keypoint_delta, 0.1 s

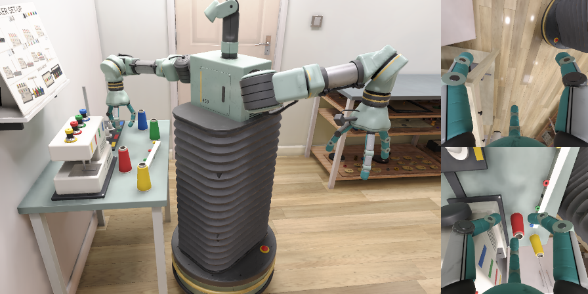R -396 535 1201, 6 99 -11, 89 -10 -44, 54, tips 0 -35 147, 30 17 146, -31 18 146. L 375 388 711, 0 100 0, -73 0 68, 142, tips 0 82 147, 71 -41 147, -71 -41 147. Base. Camera 698, 2 46 89, 100 -3 0

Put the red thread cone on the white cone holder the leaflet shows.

R527511442495496510492506526t500500500i500500500m500500500 L501500500500500500500501500 B500500500
